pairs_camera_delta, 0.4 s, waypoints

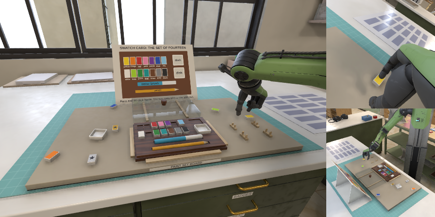R 309 8 612, -4 82 57, 89 -23 40, 25, tips 15 19 124, 15 75 125, 6 43 74, -10 40 66. Camera 337, 1 -90 -44

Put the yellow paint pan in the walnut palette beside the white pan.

position x=+34 y=+9 z=+22 rotation rx=+3.5 ry=+16.5 rz=+9.2 grip=-1 thumb thumb_x=+0 thumb_y=+0 thumb_z=+0 index index_x=+0 index_y=+0 index_z=+0 middle middle_x=+0 middle_y=+0 middle_z=-1 ring ring_x=+0 ring_y=+0 ring_z=-1
